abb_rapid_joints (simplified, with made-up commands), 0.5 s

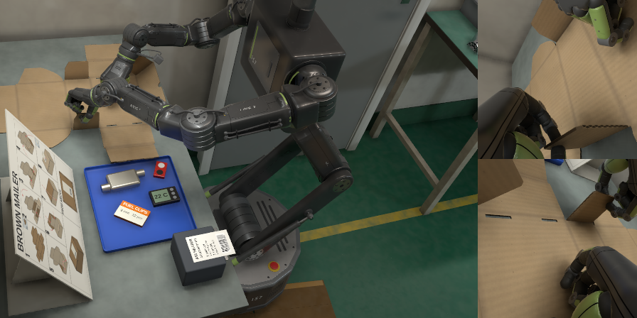R joints 11 37 -11 107 52 -74 -22, 448 -267 797, 1 -1 -100, 75 66 0, 22, tips 16 21 105, 17 72 106, 6 44 73, -10 41 64, -21 39 58. L joints 76 1 -95 60 68 -35 -18, 594 -149 852, 41 8 -91, -21 98 -1, 0, tips 18 -36 106, 19 -52 108, 6 -43 72, -10 -41 64, -21 -40 58. Torso joints 409. Base. Camera 776 1087 2112, -36 -58 -73, -92 34 19
T_ROB_R: MoveAbsJ [11.2,37.0,-11.1,107.4,51.9,-73.7,-22.1], v10, fine, tool0;
T_ROB_R: g_MoveTo 21.7;
T_ROB_R: Set_thumb [16.3,21.1,105.2];
T_ROB_R: Set_index [16.9,71.7,105.6];
T_ROB_R: Set_middle [6.1,43.9,73.2];
T_ROB_R: Set_ring [-9.7,40.8,64.5];
T_ROB_R: Set_little [-21.3,39.4,58.3];
T_ROB_L: MoveAbsJ [76.4,0.8,-94.8,59.7,67.7,-35.2,-18.2], v10, fine, tool0;
T_ROB_L: g_MoveTo 0.0;
T_ROB_L: Set_thumb [17.6,-36.5,105.9];
T_ROB_L: Set_index [19.1,-52.5,107.9];
T_ROB_L: Set_middle [6.5,-43.1,72.3];
T_ROB_L: Set_ring [-9.9,-40.6,64.2];
T_ROB_L: Set_little [-21.3,-39.6,58.1];
Set_torso [409.4];
Set_base [0.0,0.0,0.0];

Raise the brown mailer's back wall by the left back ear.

T_ROB_R: MoveAbsJ [10.1,36.5,-11.3,105.7,52.2,-71.8,-23.8], v20, fine, tool0;
T_ROB_R: g_MoveTo 25.3;
T_ROB_R: Set_thumb [16.2,19.3,106.6];
T_ROB_R: Set_index [16.0,75.1,107.5];
T_ROB_R: Set_middle [6.2,44.0,72.4];
T_ROB_R: Set_ring [-9.7,40.8,64.1];
T_ROB_R: Set_little [-20.8,39.5,58.0];
T_ROB_L: MoveAbsJ [78.4,4.8,-95.2,73.0,59.1,-39.7,-5.2], v150, fine, tool0;
T_ROB_L: Set_thumb [19.4,-47.6,98.9];
T_ROB_L: Set_index [21.4,-41.0,99.8];
T_ROB_L: Set_middle [6.5,-43.2,66.6];
T_ROB_L: Set_ring [-9.9,-40.6,59.9];
T_ROB_L: Set_little [-20.9,-40.1,54.5];
